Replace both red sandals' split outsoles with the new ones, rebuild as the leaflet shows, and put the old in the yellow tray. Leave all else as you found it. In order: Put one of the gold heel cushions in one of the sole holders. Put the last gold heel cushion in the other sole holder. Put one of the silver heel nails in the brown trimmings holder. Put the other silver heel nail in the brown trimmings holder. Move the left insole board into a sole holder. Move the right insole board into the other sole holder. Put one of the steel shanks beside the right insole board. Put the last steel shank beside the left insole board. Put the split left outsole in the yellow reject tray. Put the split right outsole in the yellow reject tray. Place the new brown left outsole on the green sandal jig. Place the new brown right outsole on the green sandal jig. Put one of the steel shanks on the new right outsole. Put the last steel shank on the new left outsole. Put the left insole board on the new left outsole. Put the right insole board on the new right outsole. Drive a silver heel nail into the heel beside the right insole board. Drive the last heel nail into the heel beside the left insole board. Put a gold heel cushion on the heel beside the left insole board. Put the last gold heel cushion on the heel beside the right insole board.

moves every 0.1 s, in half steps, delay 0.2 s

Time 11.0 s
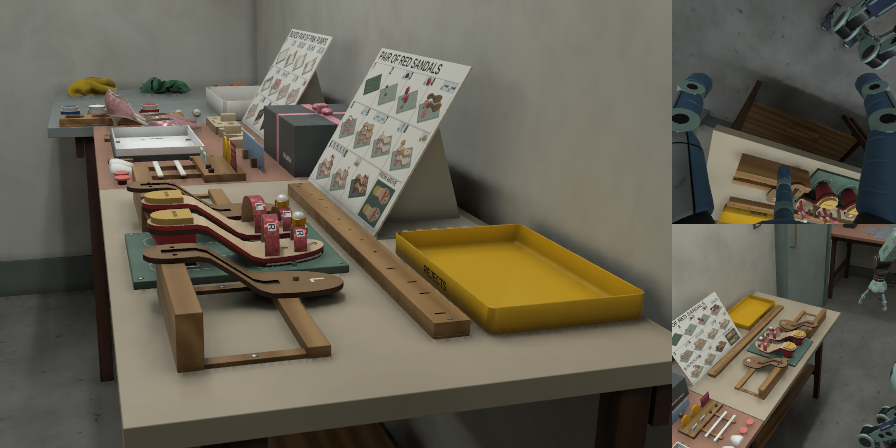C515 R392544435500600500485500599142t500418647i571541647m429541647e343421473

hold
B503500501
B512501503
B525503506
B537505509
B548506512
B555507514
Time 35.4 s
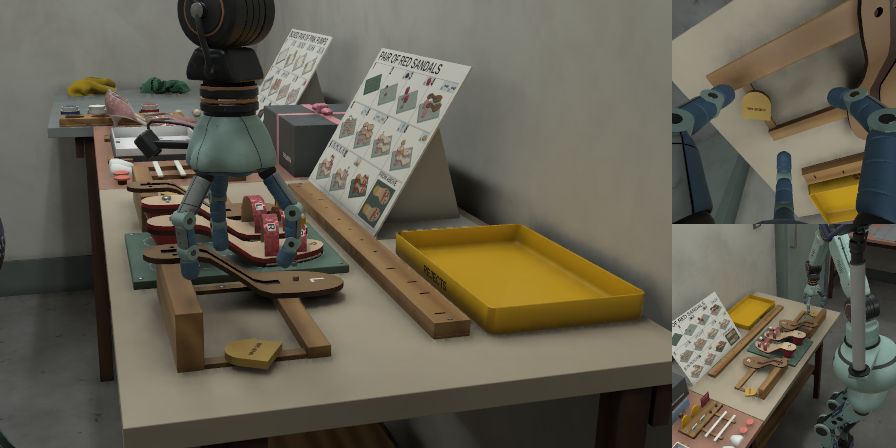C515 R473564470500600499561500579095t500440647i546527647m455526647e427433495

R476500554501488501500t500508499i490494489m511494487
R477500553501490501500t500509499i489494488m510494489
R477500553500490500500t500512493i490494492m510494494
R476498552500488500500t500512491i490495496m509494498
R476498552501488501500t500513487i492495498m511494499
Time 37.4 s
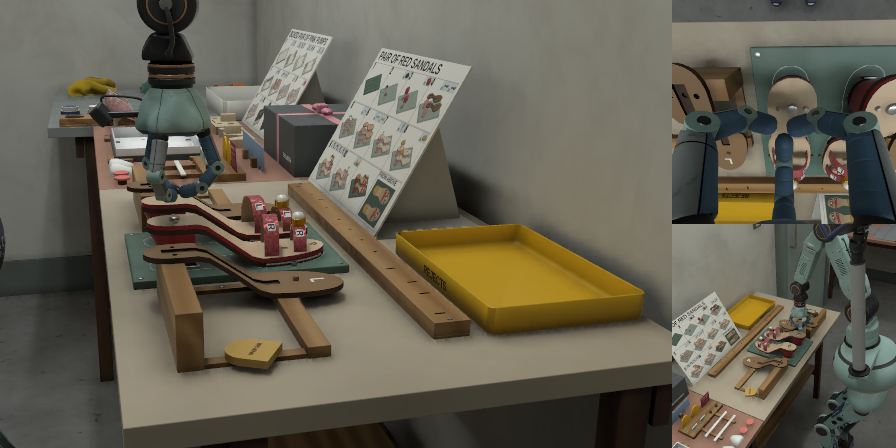C515 R448564525500600499524501597016t500483632i514508631m487508631e414422522

hold
hold
hold
R500510500
R500520500
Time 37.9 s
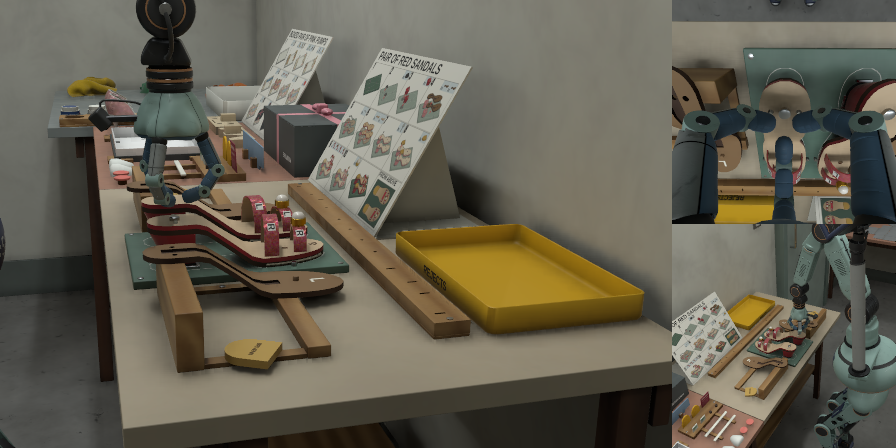C515 R447565526500600499524501597019t500482633i515509632m485509632e414423522

R500526500
R500526500503500500500
R497522500
R499516499500500500500
R500510500
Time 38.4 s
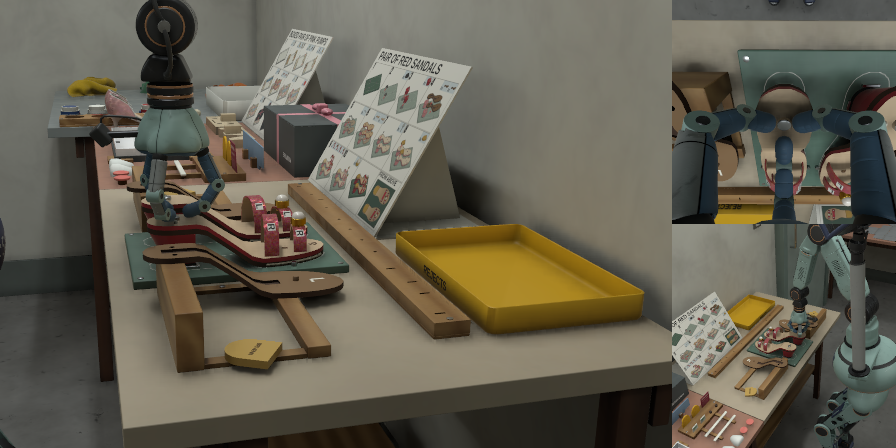C515 R447571526500600500524500597019t500483633i515509632m485509632e419426523

Rt500499501i501500501
hold
Rm499500502
Rt500499502i501500502
Rt500502502i499499502m502499502
Rt500504501i497498501m503498501
Rm504498501
Rt500504501i496498501m504498501
Rt500503501i497498501m499500501
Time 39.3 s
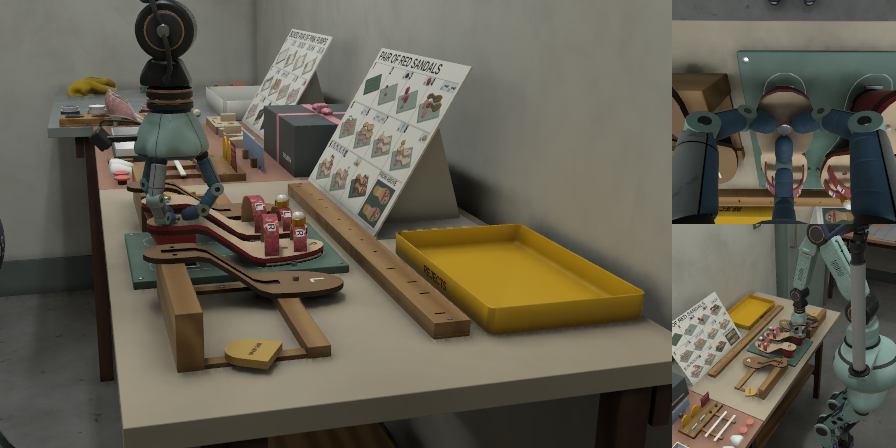C515 R447572525500600500524500597014t500485632i513508632m487507632e421427523

Rt500498501i501500501m500500501
Rt500505496i491495493m510494493
Rt500514488i480488481m521488481
Rt500522481i472485469m528484469
R500504500499500504500
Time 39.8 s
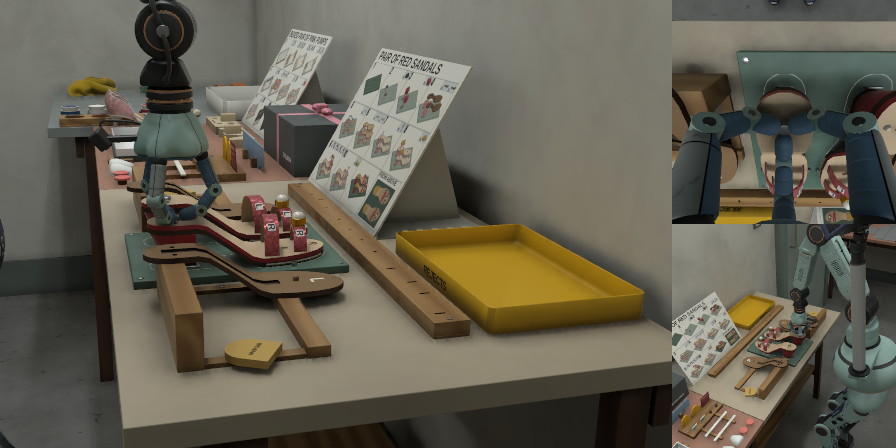C515 R447572526500600500524500597010t500487631i511506631m488506631e421427523

R501502501497500511500
R501500501495500520500m528484469
R501498501492500526500
R501498501491500530500
R503498500491500530500
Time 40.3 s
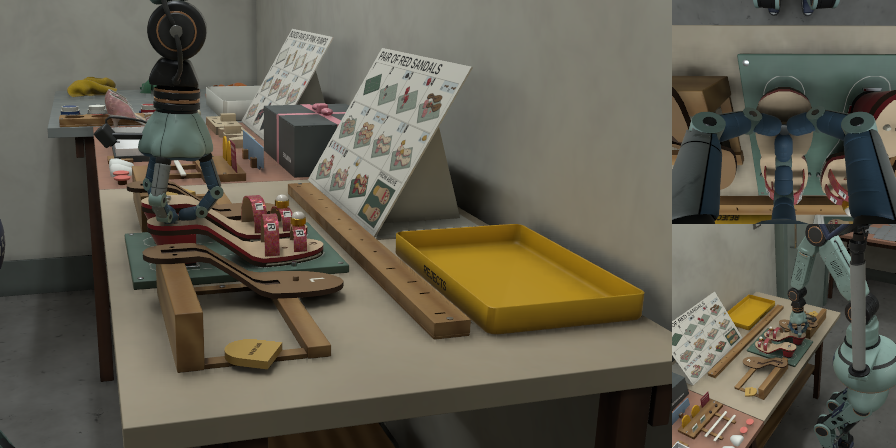C515 R447572526490599497524505597009t500488632i511506632m489506631e424429524

R503500500492500526500
R500500500494500521500
R500502500496500513500t500522479i473484467m528486470
hold
hold
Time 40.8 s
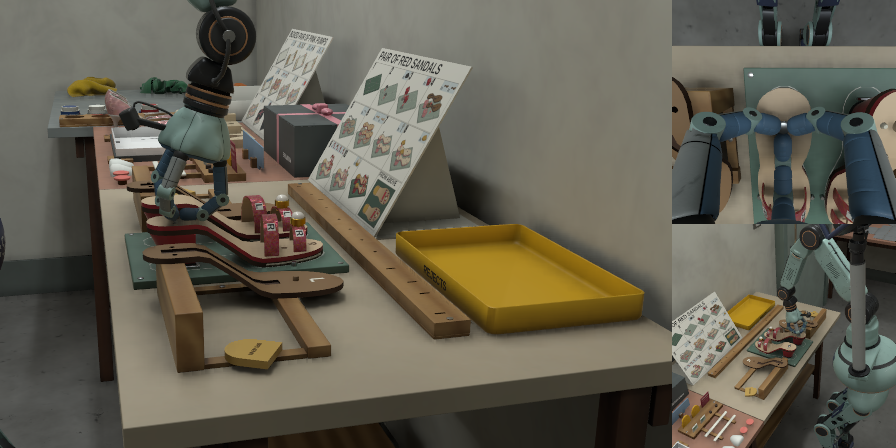C515 R447571526470595491521516596008t500488632i510507632m489505631e429433525

Rt500515488i481488482m519491484
Rt500503498i496497498m504498498
Rt500498500i501501500m499501500
R499504499500500503500t500496500i503502500m497502500
Rt500495500i504503500m495503500
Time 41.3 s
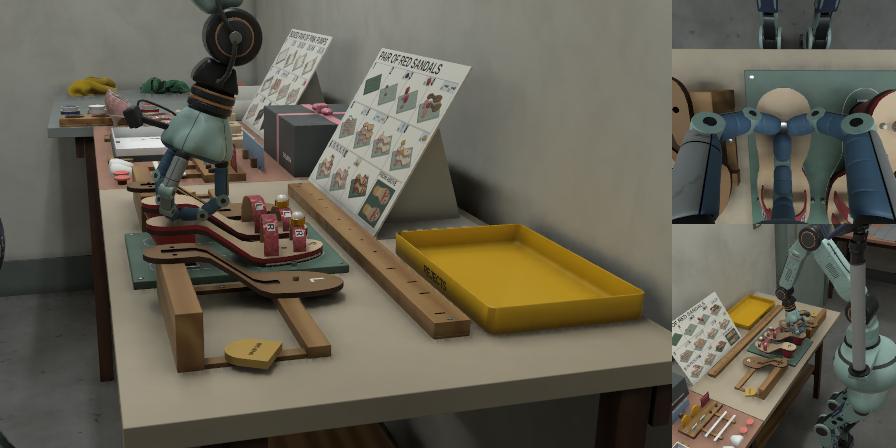C515 R447570526468594490521517596008t500487633i510507632m489505631e429434526

hold
Rm495503502
Rm495503503
R500502500500500497500
R500500500503500489500m495503504
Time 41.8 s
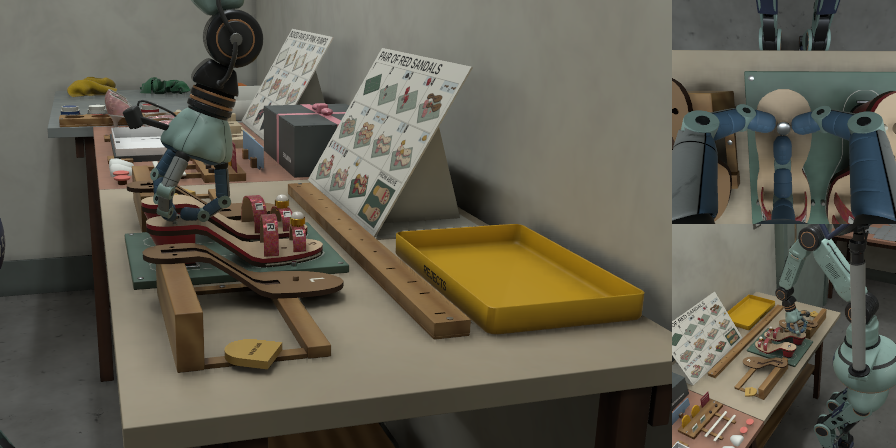C515 R447571525467594490521517596017t500482632i514509632m487506629e430434525

R500498500506500479500m495503504
R497494500510500466500m495502504
R497492500510500460500
R497492497509500467500i501500500m502499500
R499494499506500479500m503500499
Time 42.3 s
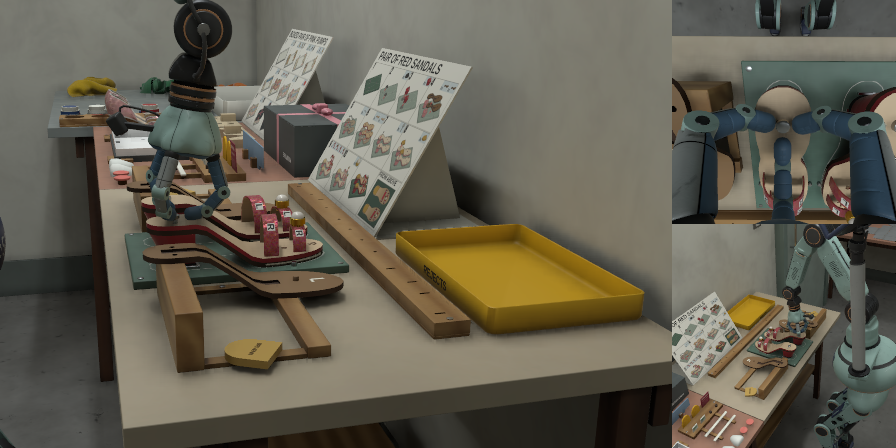C515 R447570526490599497524505597021t500482633i514509632m481509633e421427523

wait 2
Ri501500500
hold
R500502500
R499510499
R499516499
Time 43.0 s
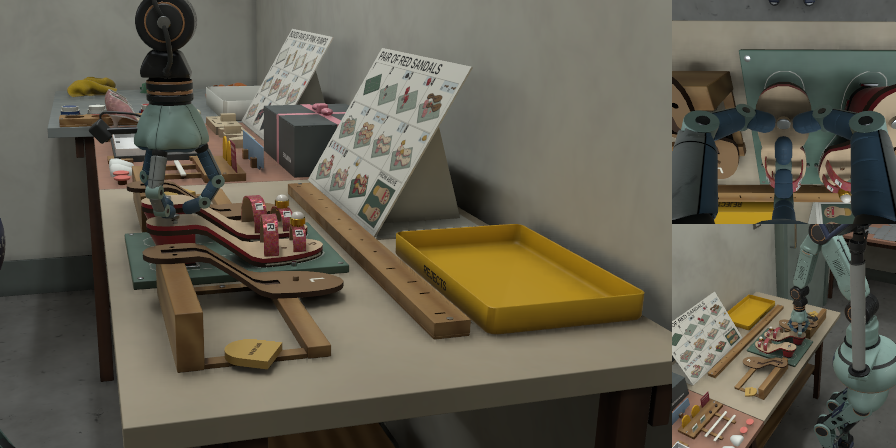C515 R447569526500600500524500597020t500482633i515509632m484509632e418425522

R500516500
R500514500
Ri500500501m500500501
Rt500499501i501500501m499501501
Rt500502500i497498499m503499499
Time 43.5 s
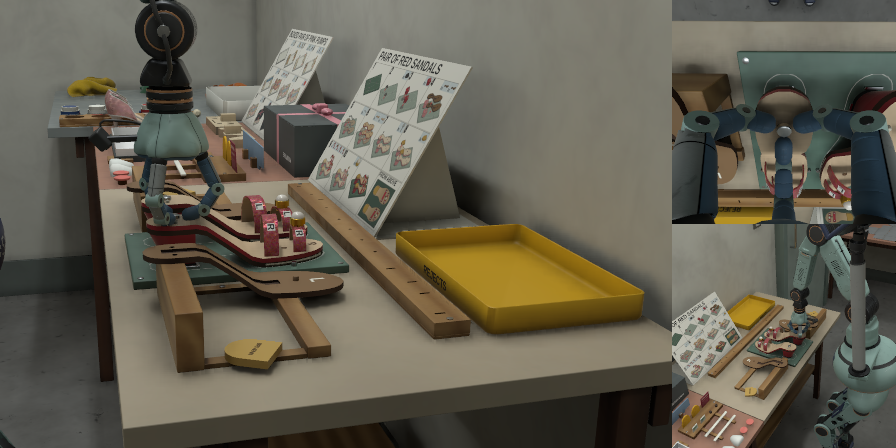C515 R447572525500600500524500597019t500483631i515509631m485509631e421427523

Rt500504498i494496497m506497497
Rt500510494i487492491m513493491
Rt500517489i479488482m521488482
Rt500520485i476486474m525486474
Rt500518487i476487476m524486476
Ri477487477
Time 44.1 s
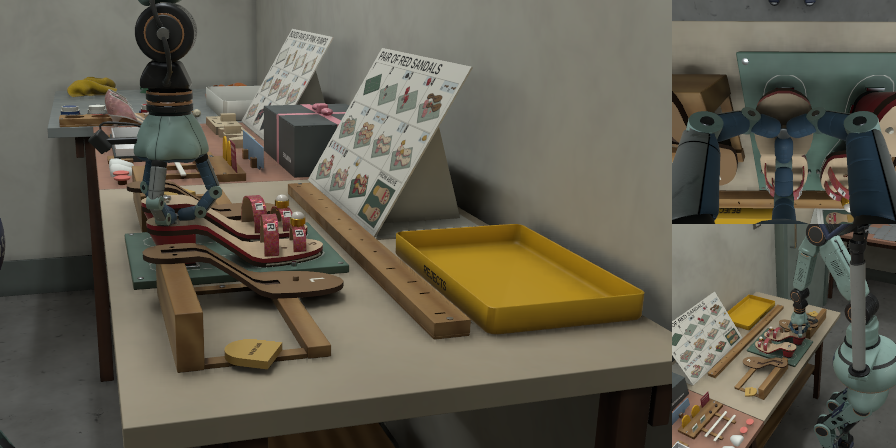C515 R447573525500600500524500597008t500488628i510505628m490506628e421427523

R501498501499500507500m523486477
R501496501496500513500
R501496501495500520500
R501494501494500524500
R503494500494500524500
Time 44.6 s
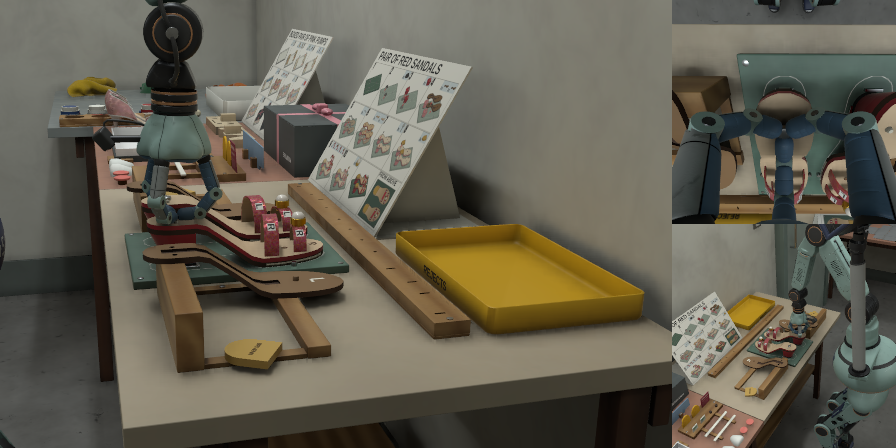C515 R447572525495600498524503597006t500489629i510505628m490506628e422428523

R500498500492500526500t500518484
R500500500492500526500i476487474m523487477
R501498501494500524500
R501498501495500520500
R500500500496500516500i475487472
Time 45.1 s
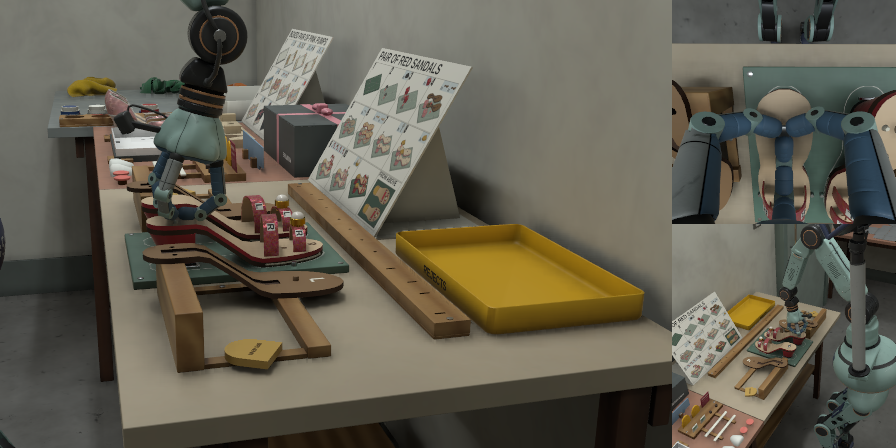C515 R447571525471595491522515596006t500489630i510505630m491505628e429433525

hold
hold
Rm522487479
hold
Rt500517486i476488473m521487480
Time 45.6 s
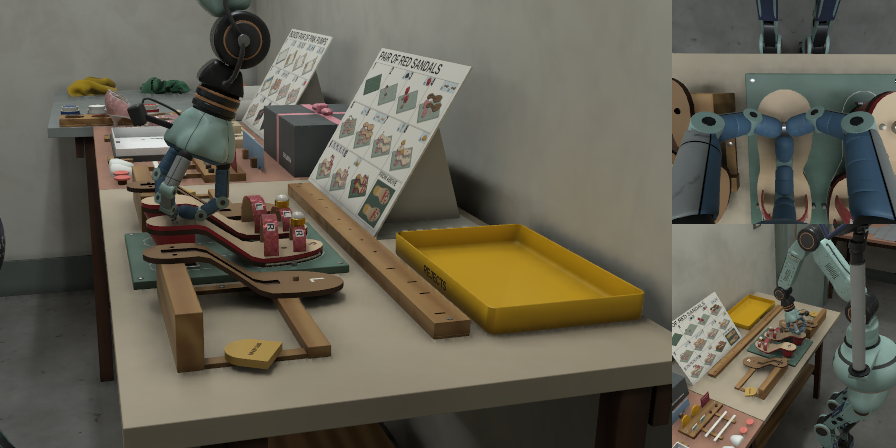C515 R447570525464593489520519596006t500489629i510505630m491506628e431435526

Rt500509494i486493489m511493492
Rt500499500i499500500m501500500
Rt500498500i502501500m499501500
Rt500497500i503502500m497502500
Ri501501499
hold
R500502500501500496500
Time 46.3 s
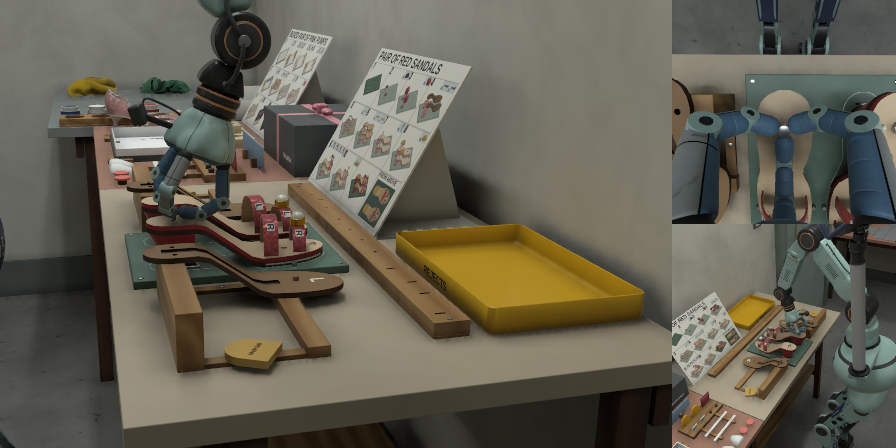C515 R447570525463592489520519596011t500486630i513506631m490506628e431435526

R500502500503500489500
R497498500506500476500m498501502
R497494500512500461500
R497494500513500457500m501499501
R499496499512500461500m502499500
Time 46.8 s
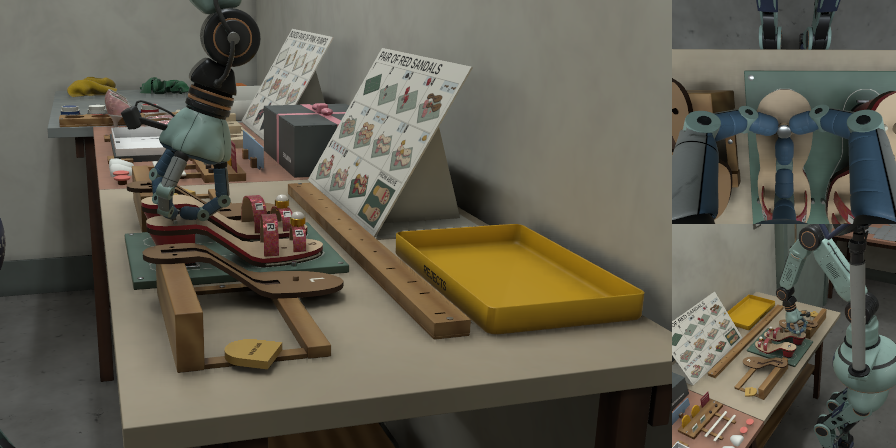C515 R447570526476597493522513597014t500485630i514507630m488508628e425430524

R499504499506500473500t500498501i501501501m499500501
R499516499503500489500t500497502i502502502m498501502
R500518500m497501502
Ri501501501
hold
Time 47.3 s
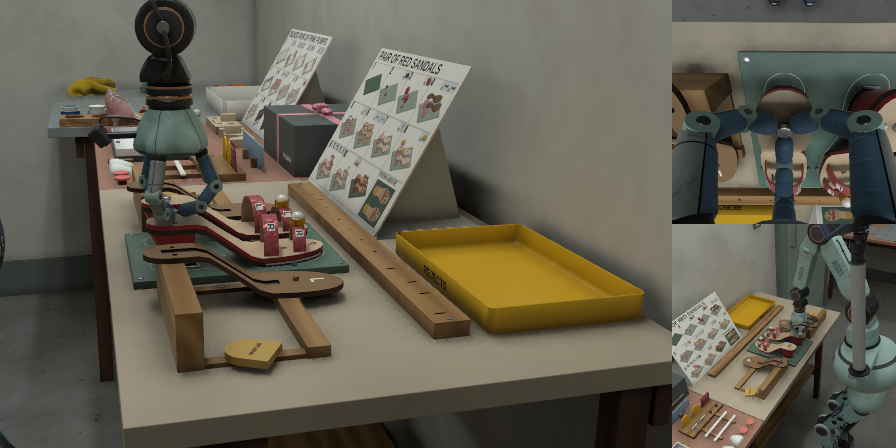C515 R447571526500600500524500597015t500484631i514507631m487508630e420426523

Rm499501501
Rt500499502i501502502m498501502
R500504500t500503502i498499502m502499502
hold
Rt500503501i497499501
Rt500503501i497498501m503498501
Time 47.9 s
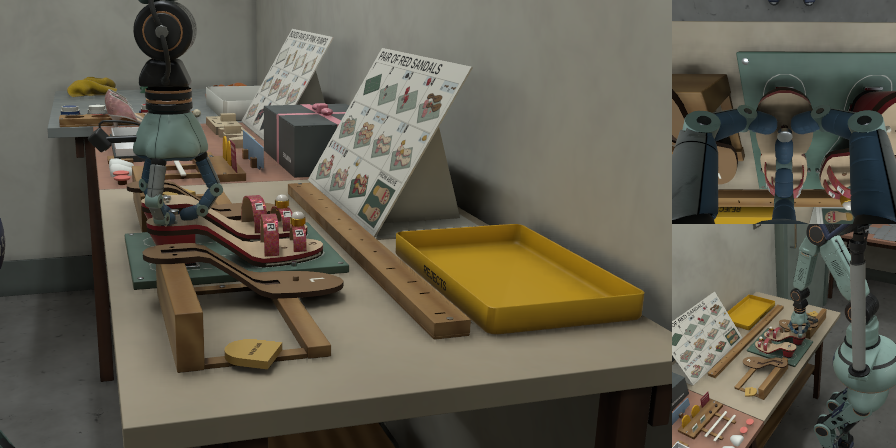C515 R447572525500600500524500597014t500485632i513507632m487508632e421427523

Rt500503501i496498501m499500501
Rt500501501i501501501
Rt500508494i488493490m512493490
Rt500516486i478487478m523487478
Rt500521481i472484468m529484468
Rt500517485i477488474m524487474
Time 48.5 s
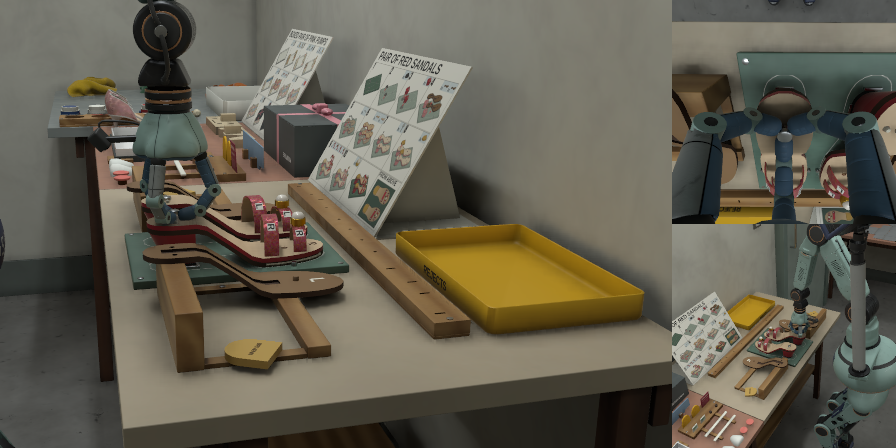C515 R447572525500600500524500597007t500489631i510506630m489506630e421427523

Rt500518485i475487474m525486474
hold
Ri475487473
Rt500518484i475487472m526487472
hold
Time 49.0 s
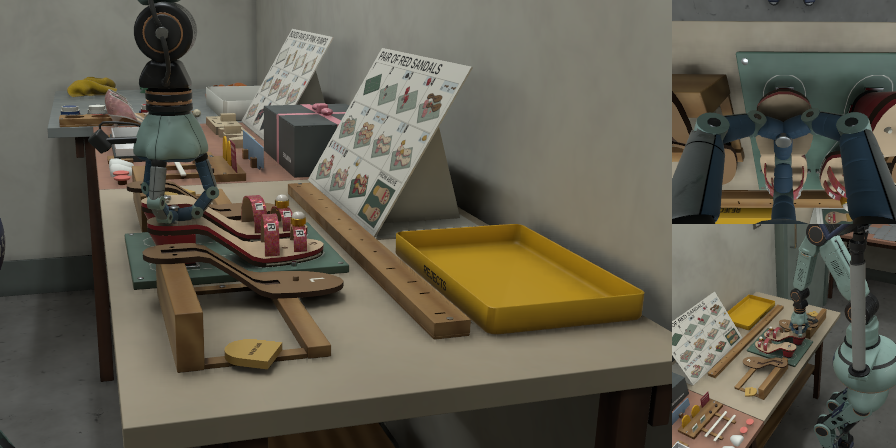C515 R447572526500600500524500597000t500493629i507503629m492503629e421427523

R501500501497500506500
R503498503495500517500
R504496501492500529500
R506494500490500534500
R507484501492498529500
R511466505496496516500
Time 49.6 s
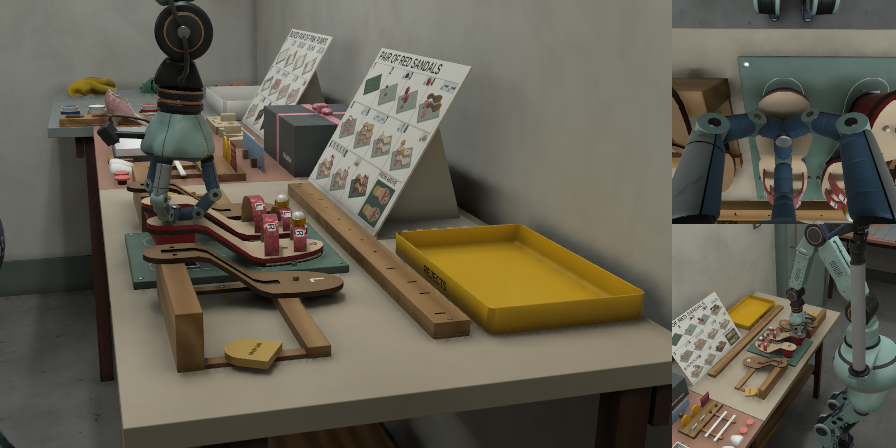C515 R447572526485599495523508597000t500493630i507503629m492503630e425430524

R537466516503484506500
R572482529510466495500
R594496537513456493500
R604498541514452491500
R604500541512452490500
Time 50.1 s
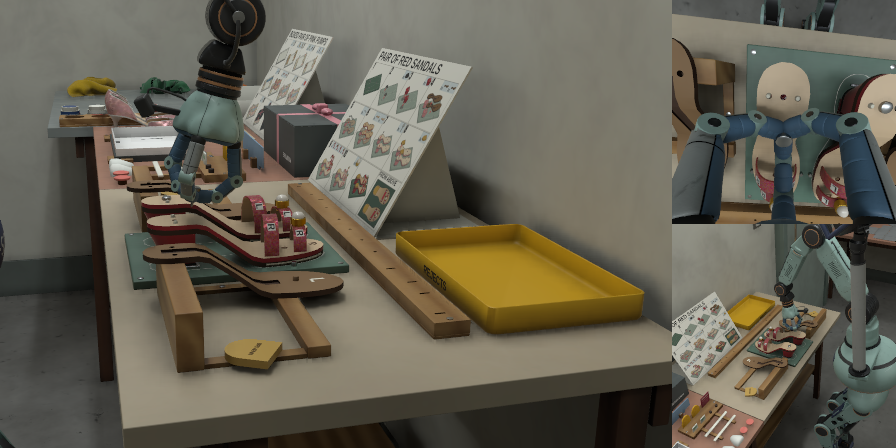C515 R458566530478597493505508600000t500493630i507503630m492503630e427432526

R603500542512452487500
R602500541511452488500
R600500540510452487500t500518483i474488471m526487471
R602504541508452486500
R600508540507454487500
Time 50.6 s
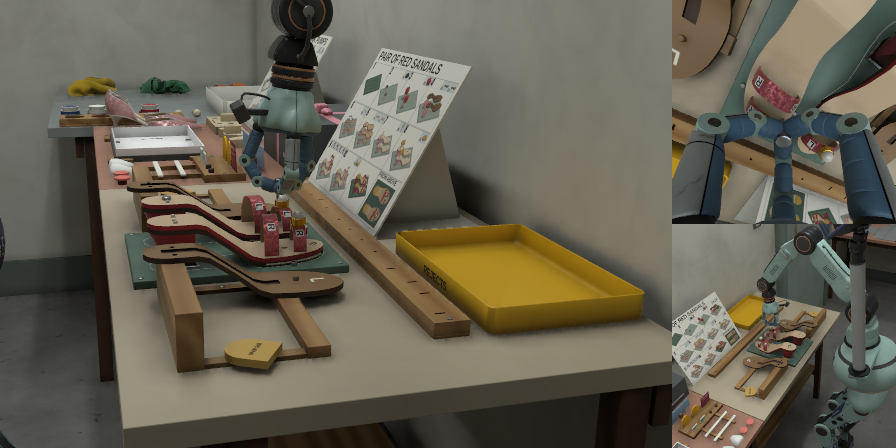C515 R487565541489599496461499592000t500493630i507503629m492503630e436442530

R590530536505458489500
R570560528504466490500
R544570517504478493500
R520560508
R504538501
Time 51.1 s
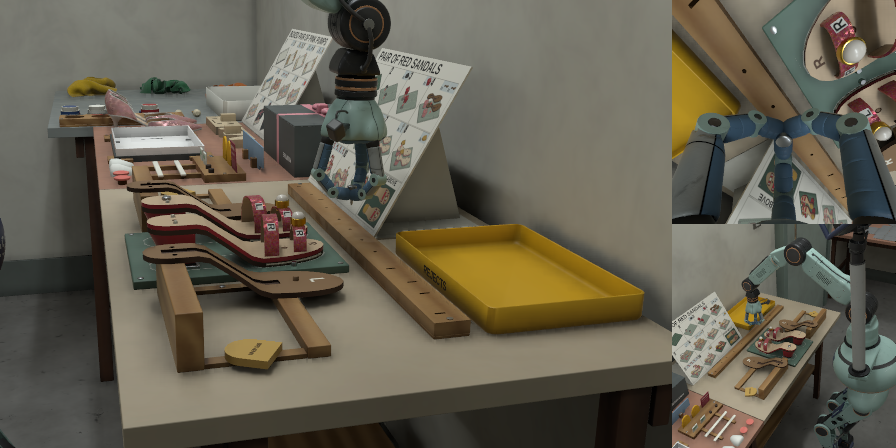C515 R510574551498600499429499571000t500493630i507503630m492504630e447458534

R500516500500500497500
hold
hold
R500508497
R500516497
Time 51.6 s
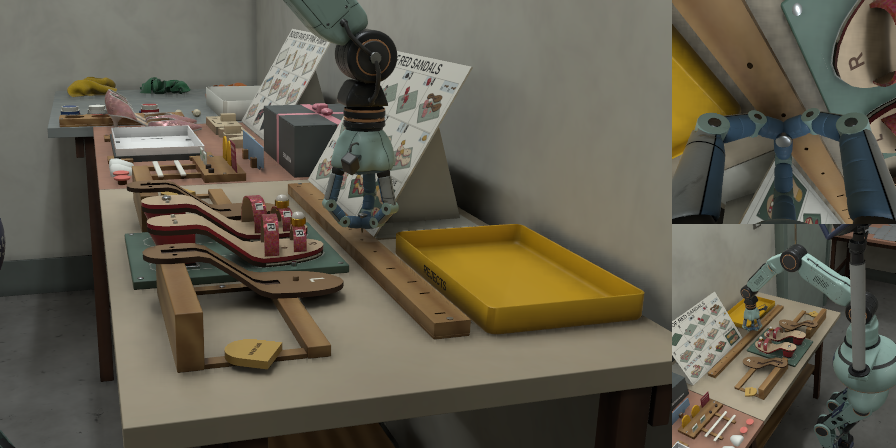C515 R511581552500600500428500569000t500493630i507503630m492504630e449461535

R500518500
R500516500
R500514500
R500512500
R500508500
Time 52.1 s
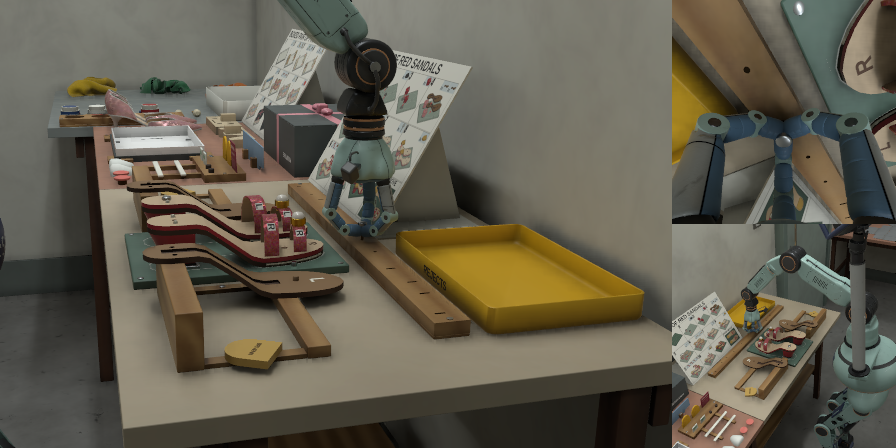C515 R511584551500600500428500569000t500493630i507503630m492504630e450463535

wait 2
Rt500514488i479490479m522490479
Rt500505496i491496494m509496494
Rt500499500i501500500m499500500
Rt500497500i502502500m498501500
Rt500495500i505503500m496503500
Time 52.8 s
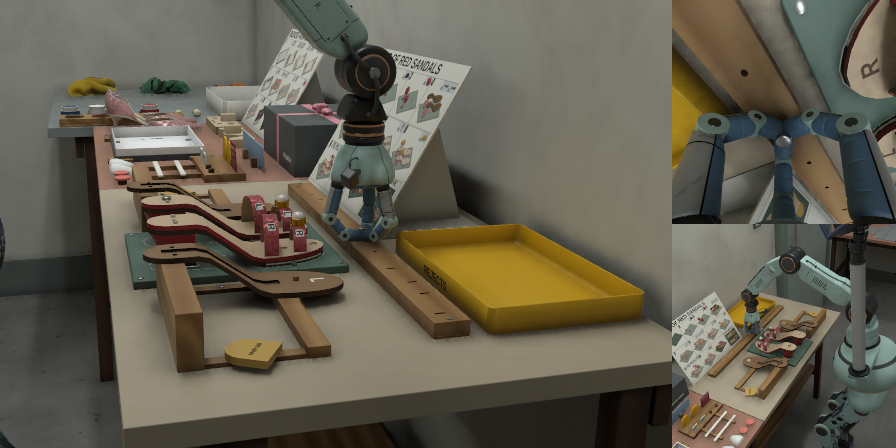C515 R511586551500600500428500569000t500492630i507503630m492503630e450464535

Rt500487502i511507502m489507502
Rt500485503i511508503m488508503
Rt500486503i509507503m489507503
Rt500490503i507505503m492505503
hold
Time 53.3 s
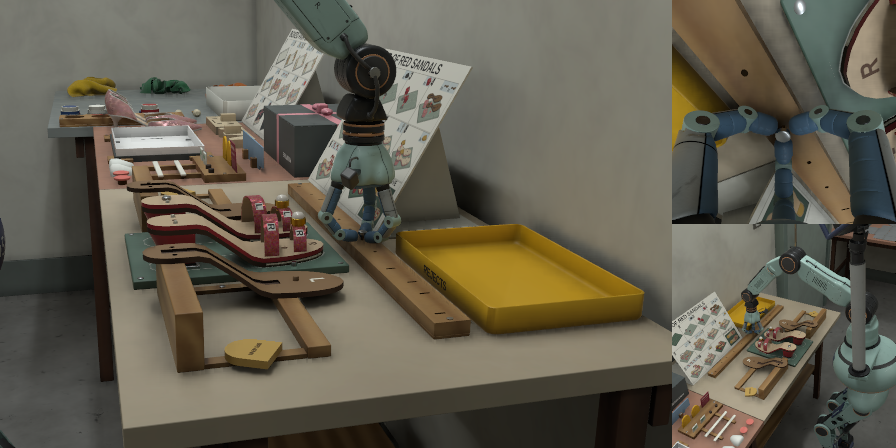C515 R511586551500600500428500569019t500482631i515508630m485508631e450464535

Ri504503502m496503502
Rt500500501i501500501m501500501
R500504500t500506499i496498498m504498498
R500494500t500512496i489493494m511494494
R500480500t500515493i483490489m516490489
R500470500t500512494m514492491
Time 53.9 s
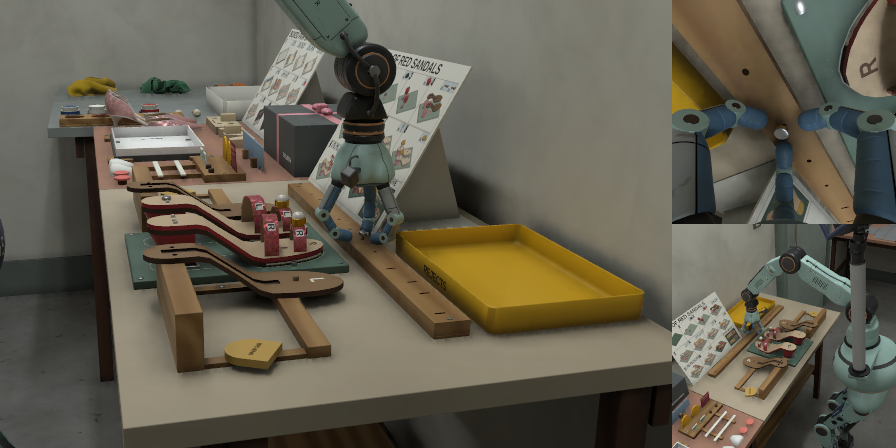C515 R511585551500600500428500569032t500475632i520512632m480512632e450464535

R500472500t500494504i508504506m494503506
R500482500i512507509
hold
hold
hold
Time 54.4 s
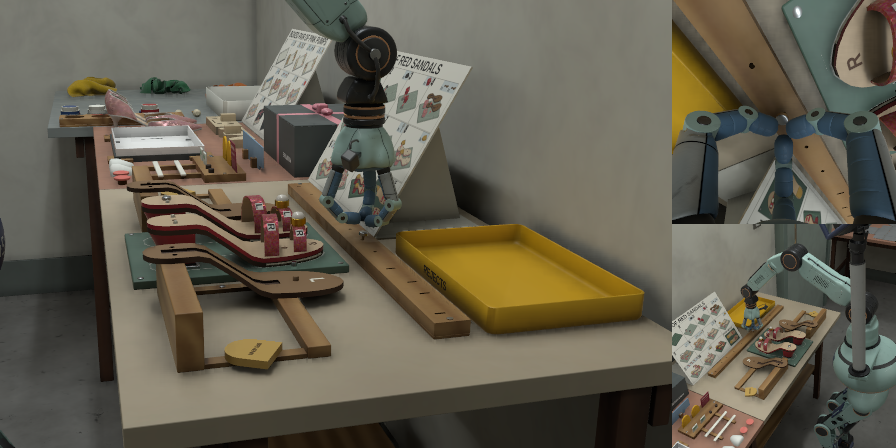C515 R511580551500600500428500569016t500482631i513507630m487507630e448460535

R497482500t500503500i499500500m501500500
R487466502500504500500t500506498i495498498m505497497
R456460503500518500500t500503500i498499500m502499500
R425464504500532500500t500504497i494497496m507496496
R405472504500540500500t500499500i500500501m500500501
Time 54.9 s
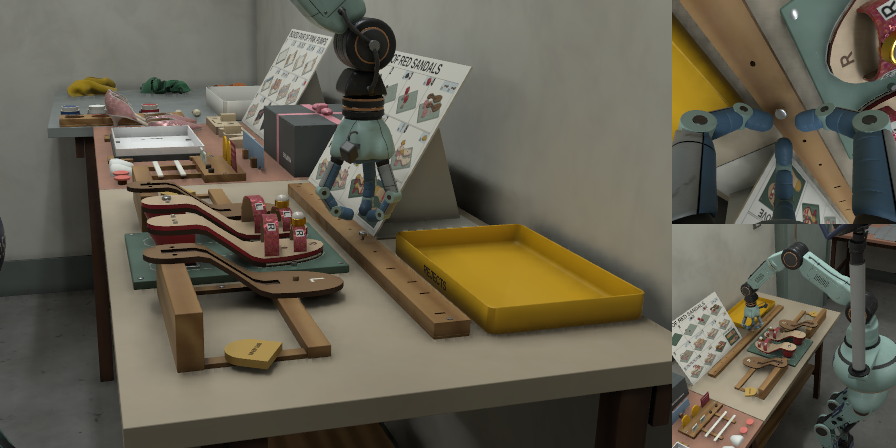C515 R510576551500600500429500570022t500481632i517510632m483509632e446457534

R398484503501542501500t500499501m499501501
R395490503500544503500
R394490504500544503500
R394490504499544501500
R394490504500544500500
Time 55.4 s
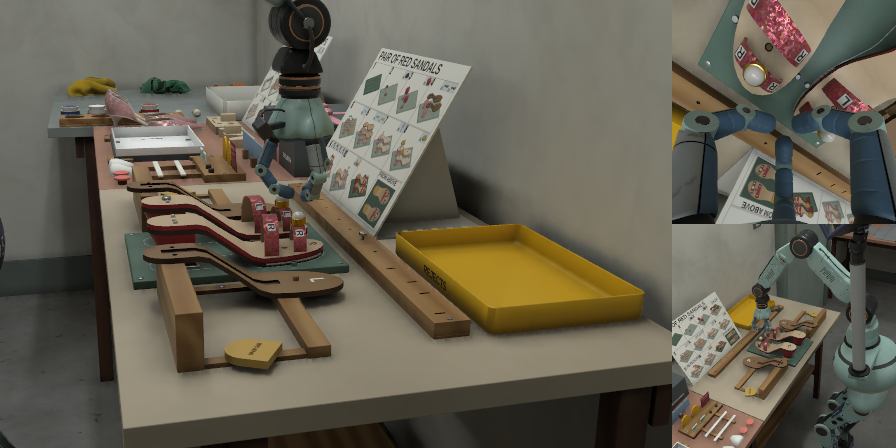C515 R486570552501600500458500591019t500482632i515509632m485508632e433440534

R394490504501544501500
R394490504500544503500
R400492504500544503500
R405492504501542501500
R425492504501532501500
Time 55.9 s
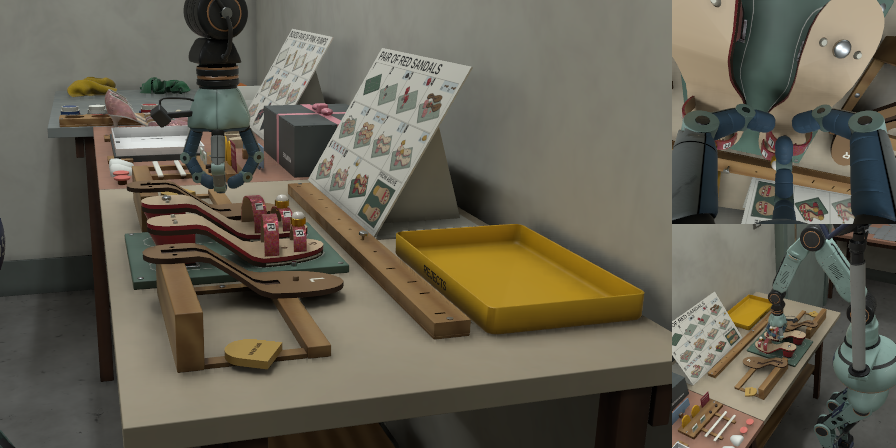C515 R454567553501600500502500600019t500482633i515509632m485509632e417426535

R448494503500522503500
R475498501
hold
R500500500500500500500
hold
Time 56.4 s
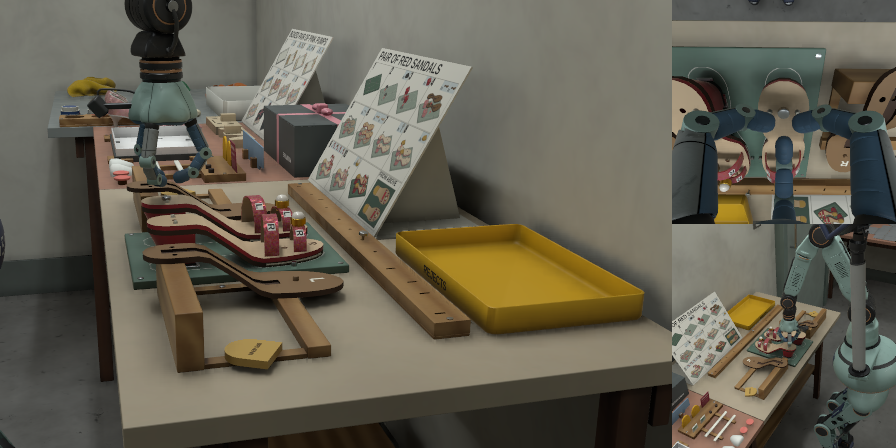C515 R439565553500600500524500597019t500482633i515509632m485509632e411423535

hold
R501518501
R501536499
R501536499
R500526500500502500500
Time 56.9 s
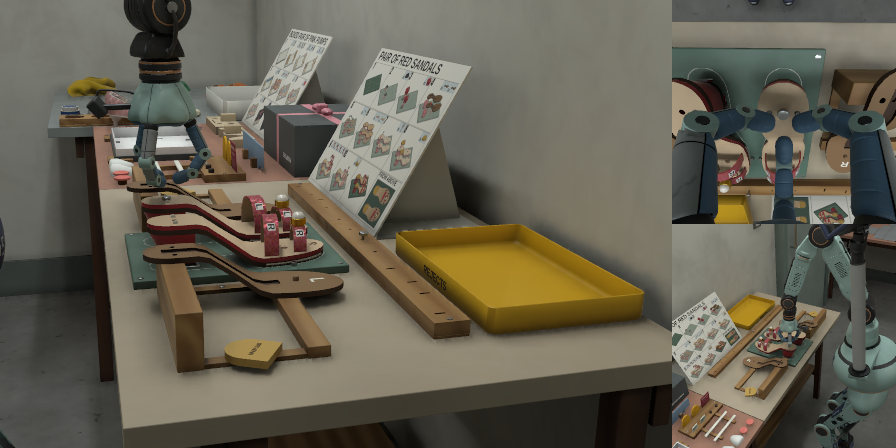C515 R439567554500600500524500597019t500482633i515509632m485509632e412424535

R500516500
Ri501500501
R500506500
hold
Rt500504501i497498501m503498501
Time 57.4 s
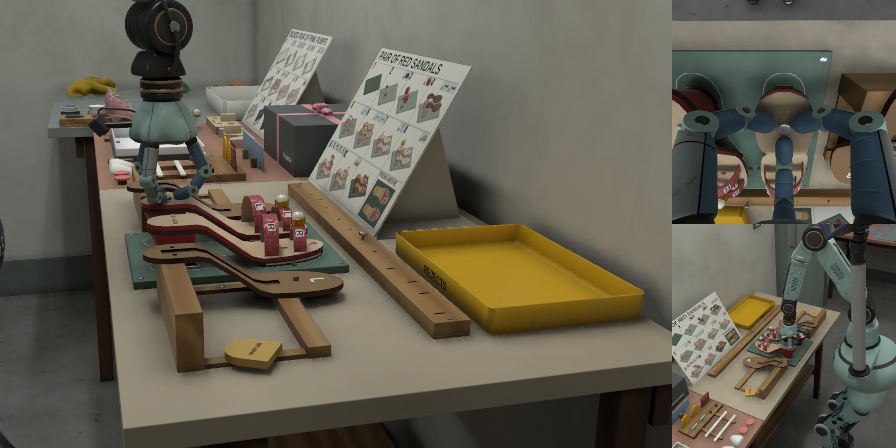C515 R439572553500600500524500597019t500482632i515509632m485509632e416427538

hold
Rt500504501i497498501m503498501
Rt500503501i496498501m503498501
Rt500499501m499500501
Rt500499500i500501500m500499500
Rt500508494i489494491m512493491
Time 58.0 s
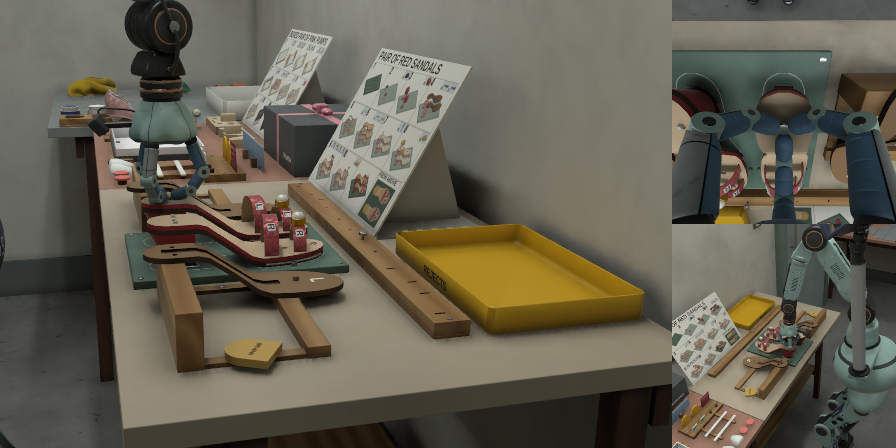C515 R439572553500600500524500597010t500487632i511506632m488507632e416427538

Rt500517487i478488479m523487479
R500506500499500501500t500523481i473485469m528484469
R501504499497500506500
R501500499496500513500t500522482
R501498499494500521500
R501498501492500529500i472484469
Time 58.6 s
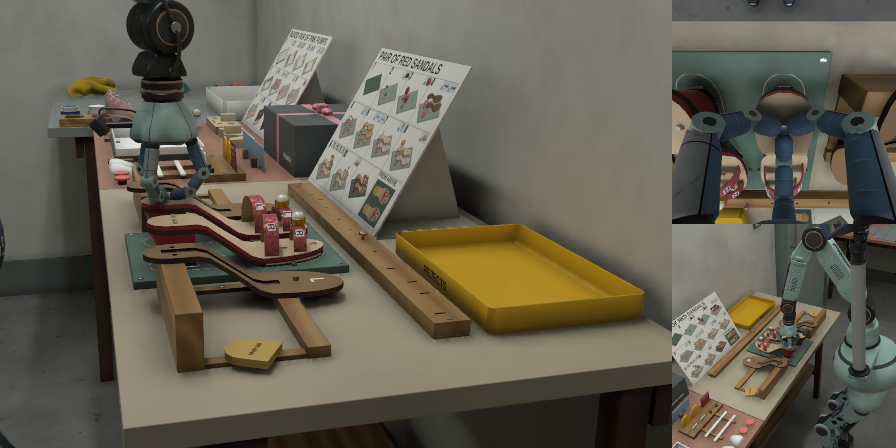C515 R439572553497600499524502597008t500489631i511506631m489506631e417428538

R501498501491500530500
R500498500491500530500
R500498500492500526500t500522479i472485467m527484470
R501500501496500518500
R500502500497500511500
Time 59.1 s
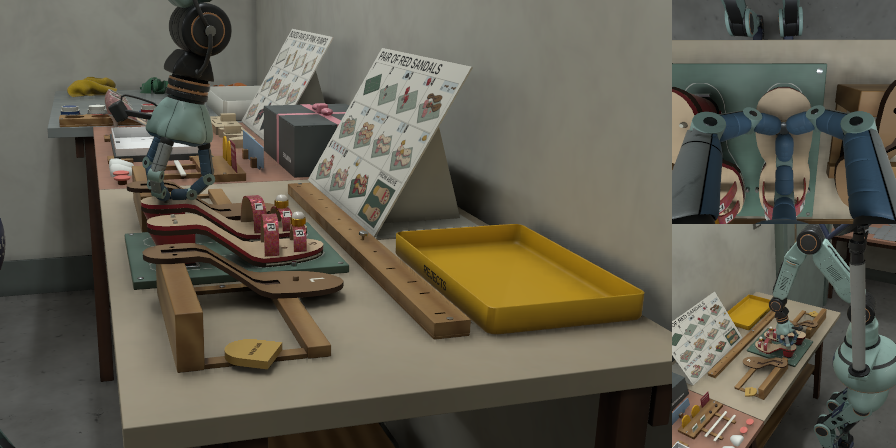C515 R439571553474596492522514596008t500488632i511505632m490507631e424433540

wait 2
Rt500518484i477488476m521487480
Rt500507495i491495493m508495494
Rt500499500i501500500m499500500
Rt500497500i503502500m497502500
Rt500494500i505503500m495503500
